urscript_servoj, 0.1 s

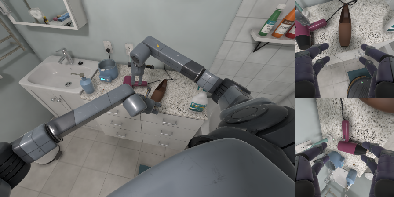R joints 30 52 -27 96 -140 77 55, 717 -347 196, 48 -14 -87, -72 51 -48, 100, tips 22 -60 176, 22 59 176, -22 60 176, -22 -59 176. L joints 62 9 -89 91 -141 52 -61, 503 -308 135, 38 -53 -76, -86 -50 -9, 92, tips 22 56 176, 22 -55 176, -22 -56 176, -22 56 176. Torso joints 796. Camera 113 -42 772, 52 -34 -78, -55 -84 0
servoj([0.5296, 0.8996, -0.4735, 1.6699, -2.4458, 1.3499, 0.9582]) # right
rq_move(87) # right
set_thumb([0.022, -0.060, 0.176]) # right
set_index([0.022, 0.059, 0.176]) # right
set_middle([-0.022, 0.060, 0.176]) # right
set_ring([-0.022, -0.059, 0.176]) # right
servoj([1.0781, 0.1495, -1.5564, 1.5834, -2.4681, 0.9097, -1.0601]) # left
rq_move(101) # left
set_thumb([0.022, 0.056, 0.176]) # left
set_index([0.022, -0.055, 0.176]) # left
set_middle([-0.022, -0.056, 0.176]) # left
set_ring([-0.022, 0.056, 0.176]) # left
set_torso([0.796])

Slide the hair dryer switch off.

halt
